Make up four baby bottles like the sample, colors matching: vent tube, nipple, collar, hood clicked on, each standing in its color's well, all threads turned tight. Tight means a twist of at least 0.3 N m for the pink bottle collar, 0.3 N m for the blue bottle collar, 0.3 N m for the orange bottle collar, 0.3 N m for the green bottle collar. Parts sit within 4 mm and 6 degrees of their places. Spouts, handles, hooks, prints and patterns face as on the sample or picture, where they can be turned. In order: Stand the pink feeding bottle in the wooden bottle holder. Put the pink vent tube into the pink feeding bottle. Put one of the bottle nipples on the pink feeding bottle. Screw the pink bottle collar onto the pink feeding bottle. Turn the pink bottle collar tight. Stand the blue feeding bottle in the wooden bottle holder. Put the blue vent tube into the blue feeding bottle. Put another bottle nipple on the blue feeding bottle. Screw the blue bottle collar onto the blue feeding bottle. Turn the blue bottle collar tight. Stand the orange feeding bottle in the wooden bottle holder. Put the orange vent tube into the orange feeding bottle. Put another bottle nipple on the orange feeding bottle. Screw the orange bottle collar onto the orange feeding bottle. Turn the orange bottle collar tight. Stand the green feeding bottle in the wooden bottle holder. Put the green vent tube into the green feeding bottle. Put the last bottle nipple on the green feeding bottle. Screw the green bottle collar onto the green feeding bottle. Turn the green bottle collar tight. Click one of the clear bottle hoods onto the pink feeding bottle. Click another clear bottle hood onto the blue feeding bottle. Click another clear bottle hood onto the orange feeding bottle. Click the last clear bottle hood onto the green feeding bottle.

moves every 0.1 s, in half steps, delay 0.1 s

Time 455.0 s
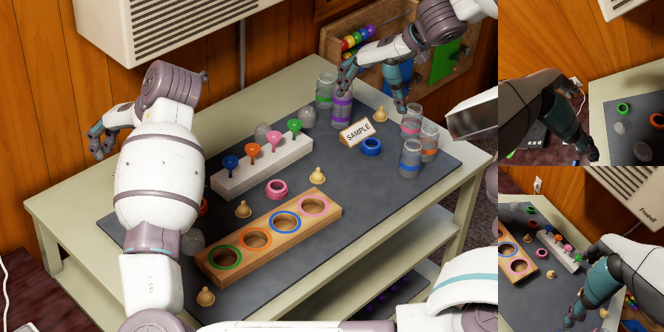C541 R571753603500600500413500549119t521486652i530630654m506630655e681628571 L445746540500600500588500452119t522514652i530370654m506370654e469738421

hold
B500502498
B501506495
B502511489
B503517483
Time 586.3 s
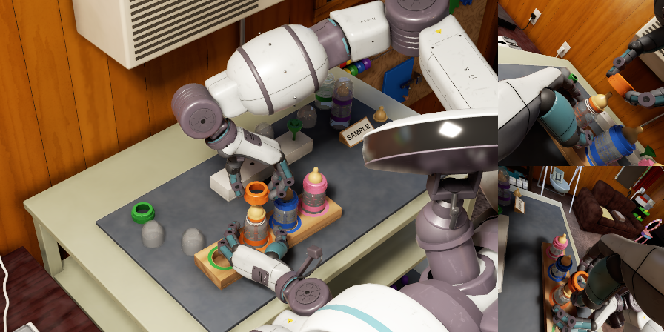C541 R508770547501600501600499507045t521523654i530588654m506589655e579682568 L505798542504523597600500496069t521487653i529398655m506398655e471809396

R498522500t501509498i499495499m500496499 Lt500497501i500502500m500503500
R496544501t502519496i499489498m500493498 L498500502t500494501i500504500m500505500
R496554501t503530493i499481496m500489497e488528502 Li500505500m500505500
R498548500t503533491i500478494m501488496e492520502 Lt500496500i500505500m500506500
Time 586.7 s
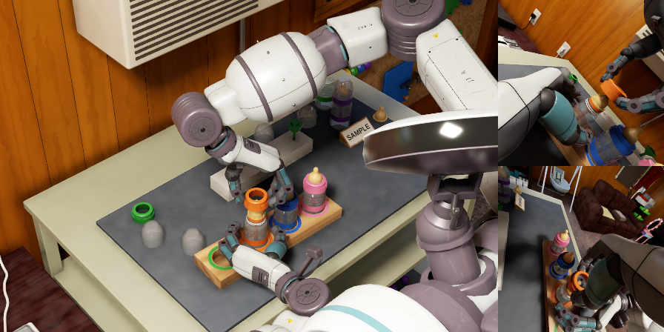C541 R507777547501600501600499507043t521525653i530588654m505588654e577686568 L505798543504523597600500496060t522482654i529402655m506402655e471809396

R500540500t503534491i500478494m501487496e494516501 L500500500t500496500i500506500m500506500
R500530500 Li500506500m500506500
R500520500 Lt500496500i500506500m500506500
R500518500 Lt500496500i501506500m500506500
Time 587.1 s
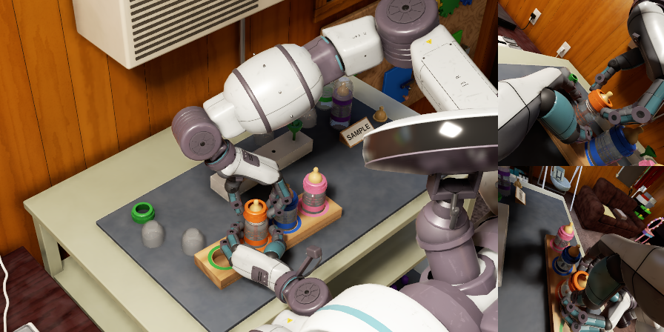C541 R507783547501600502600499507042t521525653i530587654m506588654e576690569 L505798543504523597600500496049t522479654i529408655m506409655e471809396

R500512500t503531492i499480495m501488497 Lt500500499i501502500m500501500
Lt500488498i500509498m500504498
Rt503532491 Lt501476495i499516496m500508497
Rt503534491i499478494m500487496 Lt503467492i499522494m500512496
R498502500500504500500
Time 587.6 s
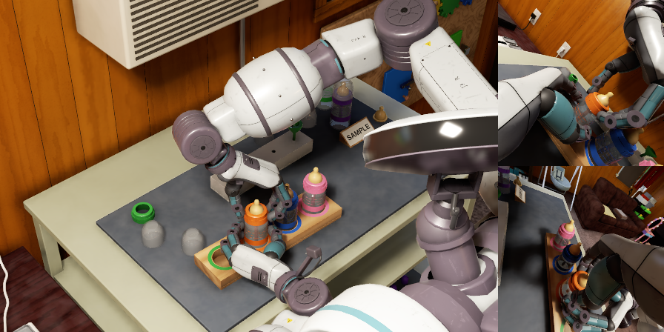C541 R508785547501600502600499507042t521525653i530588655m506589655e576690569 L505798543504523597600500496045t521476653i529410655m506410654e471809396

R498502500500528500500t503533491 Lt503467492i500523494m501513497
R500504500500556502500e514512507 Lt503468492m501513496
R502504502500584502500
R502504502500600500500e540520516
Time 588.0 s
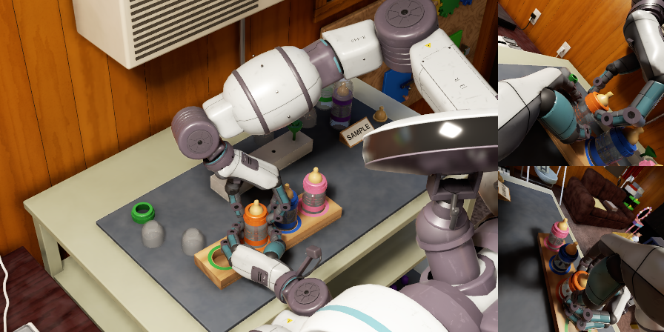C541 R508785547501600502598499481042t521525653i530588655m505588655e579693570 L505798543504523597600500496044t521476653i530411655m506410655e471809396

R502504502498610500500e555518519
R500502500498612502500
R500502500498612502500e588514522
R502504500498610500500e596506519
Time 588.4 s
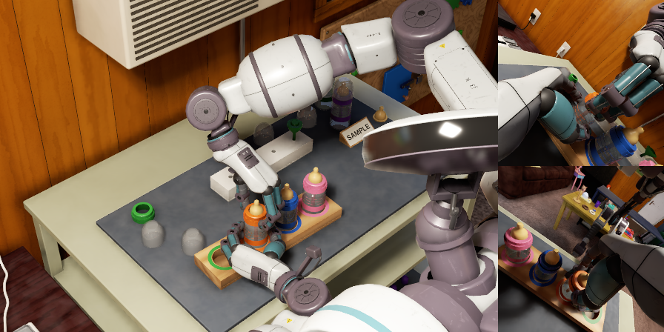C541 R508785546502600501557500418042t521525653i530588655m505588655e592696574 L505798543504523597600500496044t521476653i530411655m506410655e471809396

R500504500498610502500e603498515
R500502500498612502500
R500504500498612502500e613490505 Le498502500
R500504500498610502500
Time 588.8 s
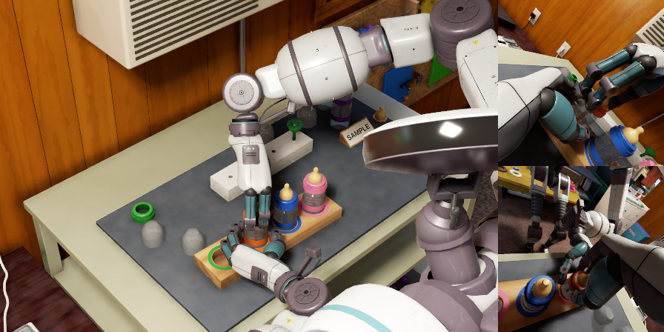C541 R508785546503600500482501402042t521525653i530588655m505588654e613694577 L505798543504523597600500496044t521476653i530411655m506410655e471809396

R500502500500602502500e593464493
R500502500500594502500e569448488
R498502500499578504500
R500502500499554504500e520448486
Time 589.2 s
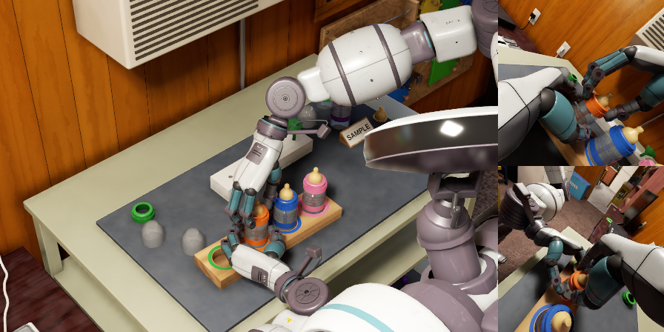C541 R508785545502600499423501436042t521525653i530588655m505588654e627685575 L505798543504523597600500496044t521476653i530411655m506411655e471809396

R498502500500536502500
R498502500502530500500
R498502500502528500500
R500504500500528500500 Lt504468492
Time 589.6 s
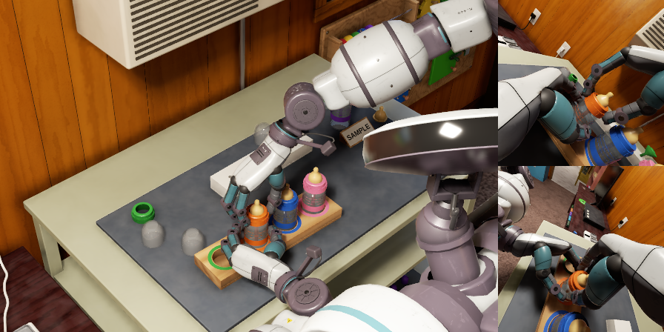C541 R508785545501600499409500460042t521525653i530587655m505588654e625673572 L505798543504523597600500496044t521476653i530411655m506411655e471809396

R500504500500528502500
R500502500500528500500e474446481
R500502500500528500500e492478491
R500504502500528500500e506502501
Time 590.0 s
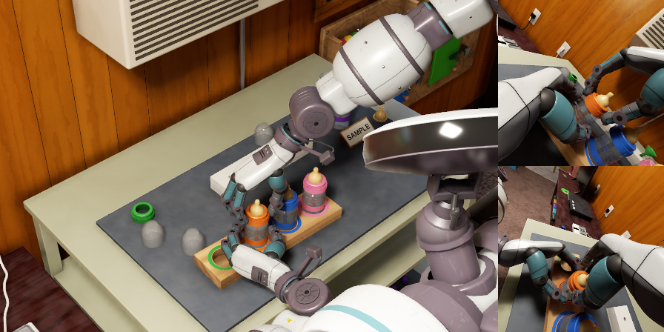C541 R507785545501600499402500478042t521525653i530587655m505588654e621664568 L505798543504523597600500496044t521476653i530411655m506411655e471809396

R500504502500528500500e516520507
R498502500500530500500
R498502500500530502500e539568521
R498502502502528502500e541576522
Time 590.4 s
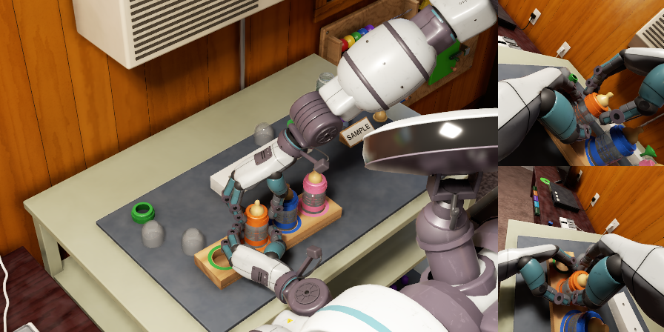C541 R507785545500600498400500499042t521525653i530587655m505588654e626671571 L505798543504523597600500496044t521476653i530411655m506411655e471809396

R500502502502528500500
R500502502500534500500
R498504500500552500500
R498502500500570500500
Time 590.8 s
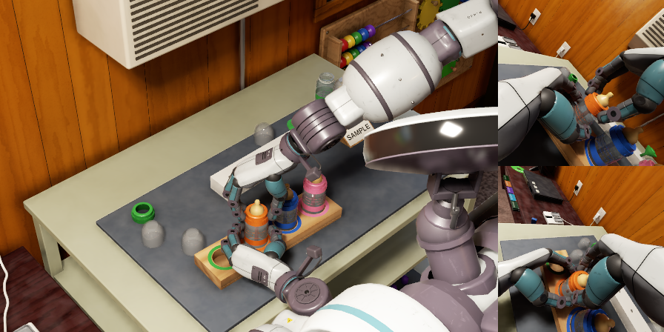C541 R507786545500600498402501522042t521525653i530587655m505588654e630681573 L505798543504523597600500496044t521476653i530411655m506411655e471809396

R498502500502586502500e456536513 Lt505467492
R496502503502598500500e418518509
R496502501502606500500
R496504501502610498500e373510500
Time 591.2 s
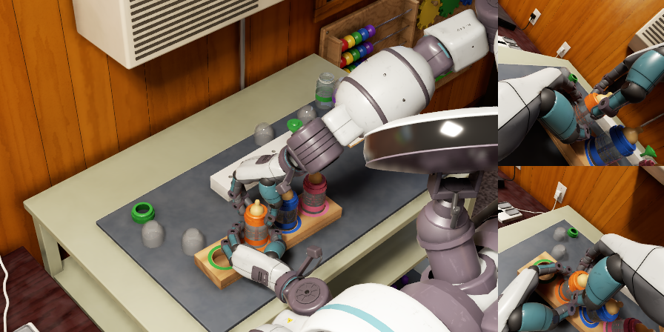C541 R507786546499600498434501575042t521525653i530587655m505588654e617687575 L505798543503523597600500496044t522476653i530411655m506411655e471809396

R498504502504610497500e363508492
R498504502503610495500e366506485
R500504500503610495500e380508482
R500504500501610496500e396518481
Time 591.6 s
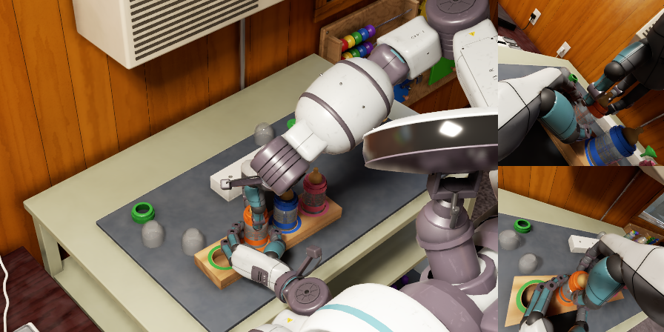C541 R506786547498600500507500600042t520525653i530587655m505588654e593689573 L505798543503523597600500497044t522476653i530411655m506411655e471809396

R500504500501602496500e414508479 Le500496498
R500504500501588496500e430486478
R500502498501562496500e449476480
R500502498500532498500
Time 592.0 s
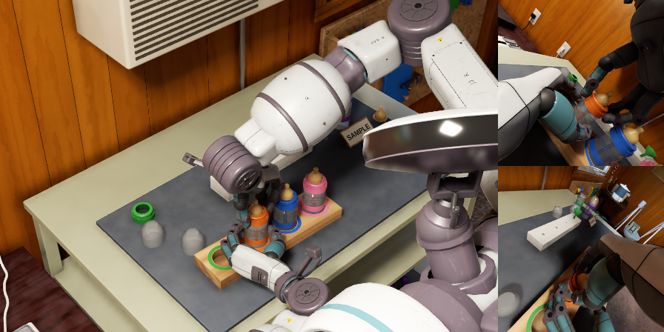C541 R507785547499600502568499573042t520525653i530587655m505588654e579688569 L505798543503523597600500496044t522476653i530411655m506411655e471809396

hold
hold
hold
Rt503519496i499488497m501493498
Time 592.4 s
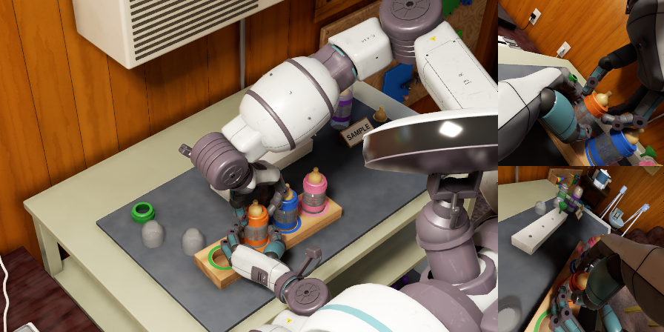C541 R507785547500600502574499567042t520525653i530587655m505588654e578687569 L505798543504523597600500496044t522476653i530411655m506411655e471809396

R498502500498498500500t500502500i500499500m500499500
Rt500499500i500501500m500501500
R500502500500498500500
Rt500500499i500501500
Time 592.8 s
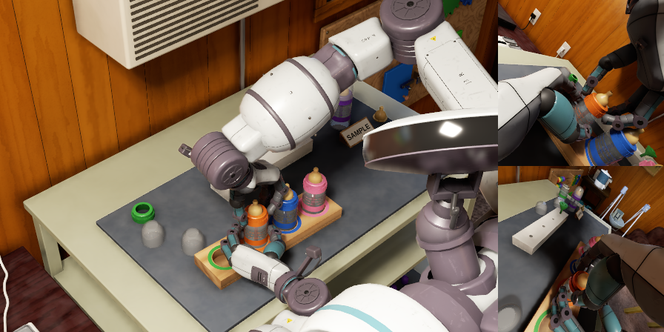C541 R507785547500600502573499568046t520523653i530589655m505590655e578687569 L505798543504523597600500496044t522476653i530411655m506411655e471809396

Rt500499500m500501500
R500500498498494498500t500496500i500504500m500504500
R500496498498486498500t501493500i500509500m501509500e502488498
R500492498500470500500i500511500m501511500
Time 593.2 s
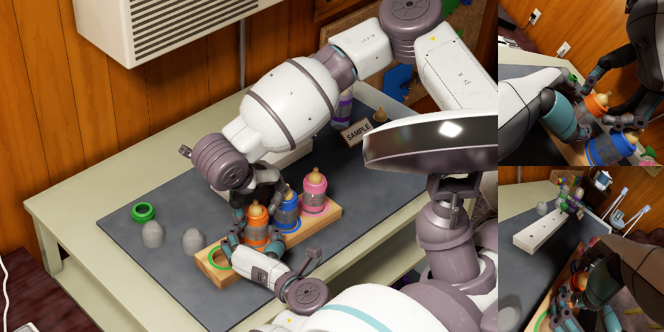C541 R507786547500600502571499570051t520521653i530592655m505593655e578686569 L505798543504523597600500496044t522476653i530411655m506411654e471809396

R500490498500452500500i500506500m501506500
R502490500500426500500i500501500m500501500e542470506
R500490498498404500500e565462509
R501492496498392502500t501500501e586470513
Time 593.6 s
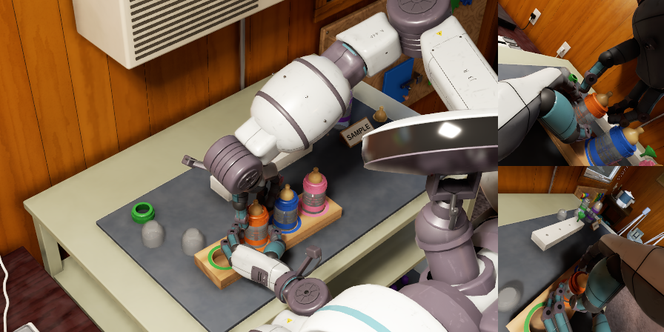C541 R506784547500600501537498593064t521516653i530600655m506600655e586680570 L505798543504523597600500496044t522476653i530411655m506411654e471809396

R501494496498390502500e608476516
R504496497500388502500t500501500
R504500499498388502500e631496512
R504498499498390502500
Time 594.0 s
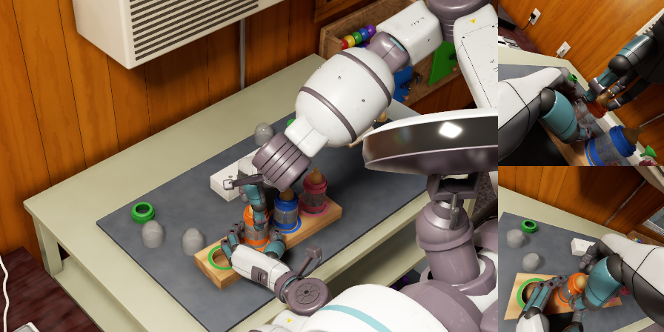C541 R506783546501600501460499591063t521516653i530599655m506600655e608677573 L505798543504523597600500496044t522476653i530411655m506411654e471809396

R504498499498392502500e618498500
R504500499498400502500
R502498500496410503500e559472488
R502500500496424503500
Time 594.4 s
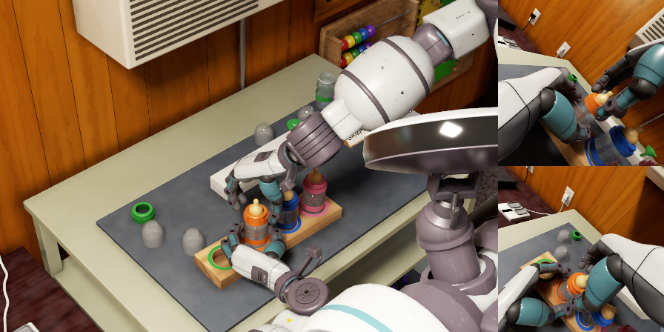C541 R507783545501600501408500540062t521517653i530599655m506600655e626674572 L505798543504523597600500496044t522476653i530411655m506411654e471809396

R500498500496444503500
R500500502496462501500e480446482
R500500502498470500500
R500500502498472500500e474460485
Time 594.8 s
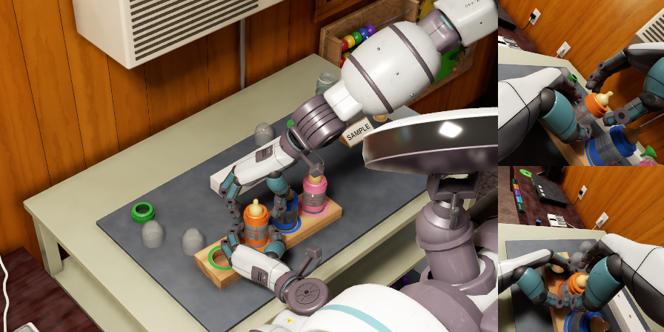C541 R507783545500600499400500503062t521517653i530599655m506600655e624664568 L505798543504523597600500496044t522476653i530411655m506411654e471809396

R500500502500472498500e487488495
R500498502500472500500e505516505
R500500502500468500500e526552519
R500500502498462500500e545598531
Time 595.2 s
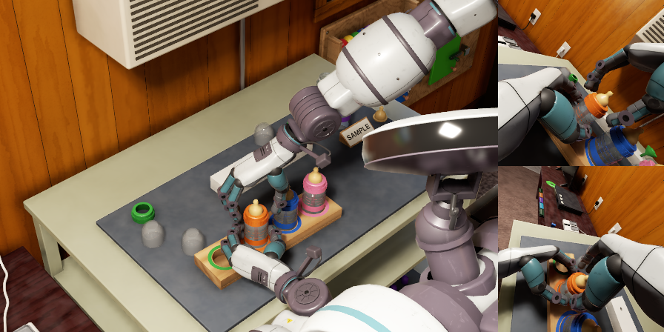C541 R507783545500600500402500483062t521517653i530599655m506600655e624666569 L505798543504523597600500496044t522476653i530411655m506411654e471809396

R502502502498456500500 Lt503468491
R504502501498452500500
R502498500500452500500
R500500500500444500500
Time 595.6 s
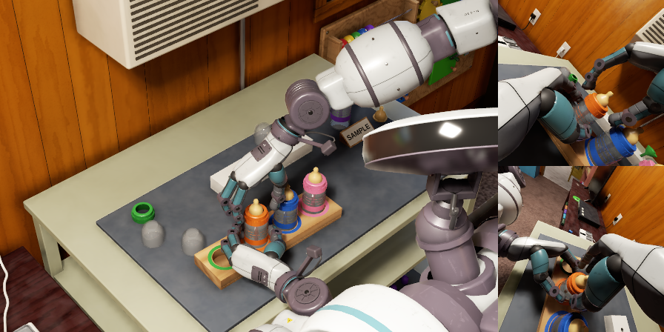C541 R508783545500600499412500453062t521517653i530599655m506600655e630686574 L505798543504523597600500496044t522476653i530411655m506411654e471809396

R500500500500428500500e468562515
R500502502498416500500e443548512
R498502502500404500500
R500506502500394498500e401532506 L500502498500500500500
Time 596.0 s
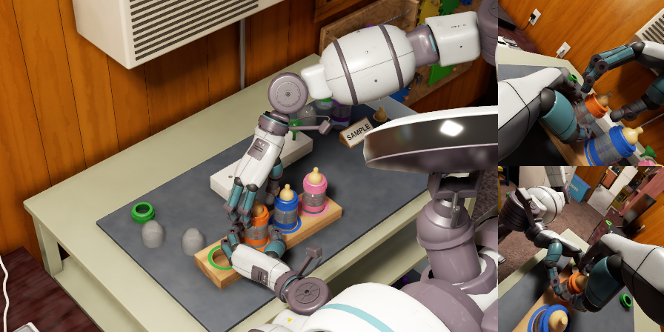C541 R508783546500600499448499415062t521517653i530599655m506600655e621697577 L505798543503523597600500496044t522476653i530411655m506411654e471809396

R498500502502390498500e385514499 L500498500
R498500502502390498500e378502493
R496500503502388498500
R498506502504388497500e388494482
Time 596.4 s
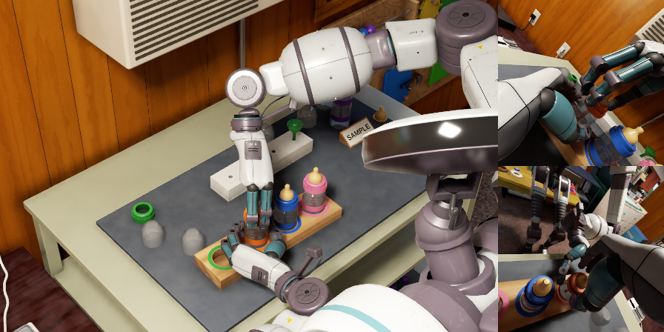C541 R508783546500600499533499406062t521517653i530599655m506600655e599700576 L505798543503523597600500497044t522476653i530411655m506411654e471809397

R496508503504388497500e397472476
R496508503505390497500e407468474
R496510501505404497500e428480478
R498508500506422499500e450490484
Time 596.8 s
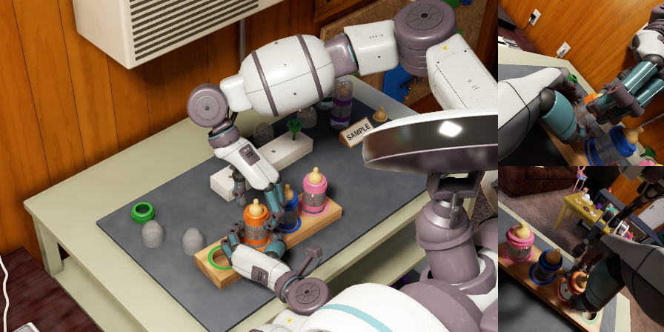C541 R508784547501600499585499448062t521517653i530599655m506600655e582696572 L505798543503523597600500497044t522476653i530411655m506411654e471809396

R498504502504452499500e476488491
hold
hold
hold
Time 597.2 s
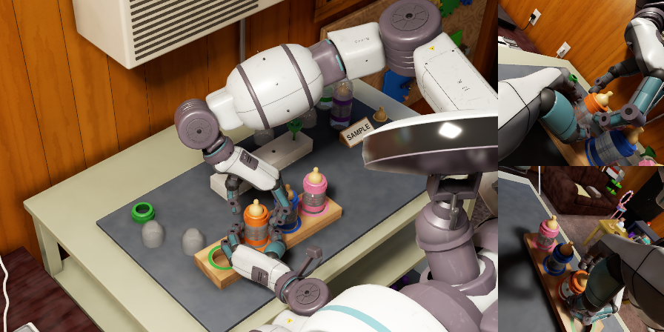C541 R508785547501600500596499474062t521517653i530599655m506600655e579695570 L505798543503523597600500496044t522476653i530411655m506411654e471809396

R502502500t500501500i500498500m500498500
R502504500t500505500i500495500m500495500
Ri500495500m500495500
Rt500505500i500494500m500495500
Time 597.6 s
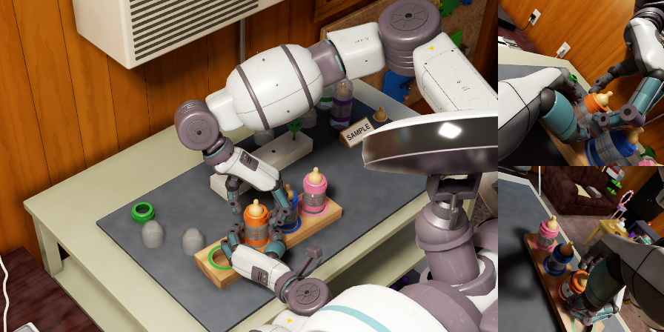C541 R508785547501600501596499473056t521519653i530596655m506596655e579695570 L505798543503523597600500496044t522476653i530411655m506411654e471809396

Rt500504500i500494500m500495500
Rt500504500i500494500m500495500
Rt500504500i500494500m500495500
R500500500500504500500t500499500i500499500m500499500
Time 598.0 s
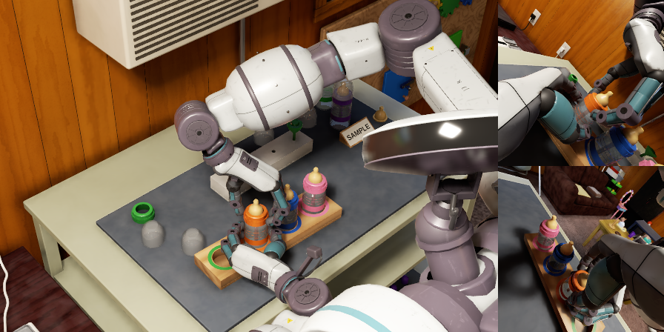C541 R508785547501600501596499473047t521523653i530590655m506591655e579695570 L505798543503523597600500496044t522476653i530411655m506411654e471809396

R500502500500528500500t501511498i500492498m500497499
R502504500500556500500t502524495i499484496m500493498e524512509
R502504500500580500500t503533492i499478494m501489497
R502502500500596500500e561516518
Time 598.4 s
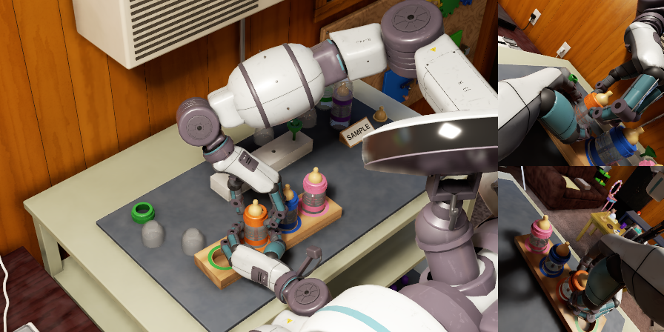C541 R508786547502600501586499449043t521525653i530588655m505589654e583697572 L505798543504523597600500496044t522476653i530411655m506411654e471809396

R502502500500604500500t503532492i499477494m501488497e575510519
R500502500498606502500e588506519
R500504498498606502500
R500502500498606502500e605500513
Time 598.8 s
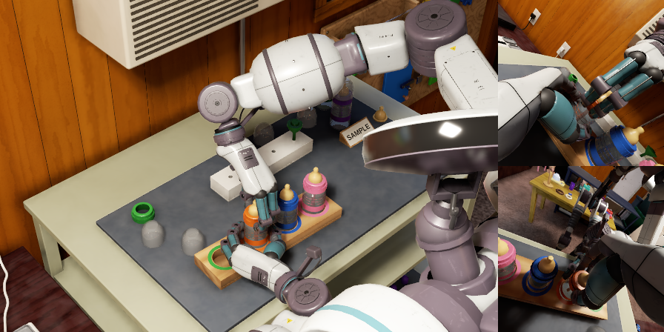C541 R508786546502600501530500405042t521525653i530588655m506589655e600699576 L505798543504523597600500496044t522475653i530410655m506411654e471809396

R500502500498606502500
R500502500498604502500e605484503
R500504500498604502500
R498502500501600504500e582458491
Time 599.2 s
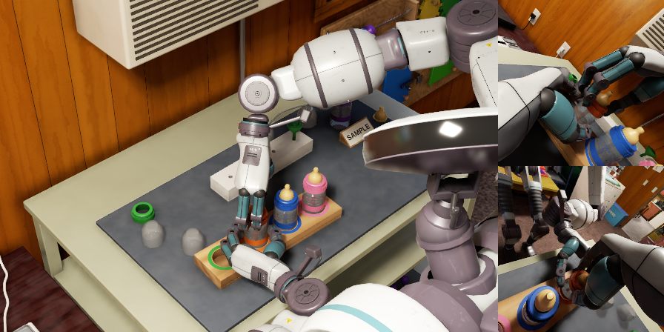C541 R508786546503600500457501410042t521525653i530588655m506588655e620695577 L505798543504523597600500496044t522475653i530410655m506411654e471809396

R498502500501586504500
R498502500501572504500t503533491e536440486
R498504498500564502500
R498502498500554502500e490414480 Lt502468492i500524493
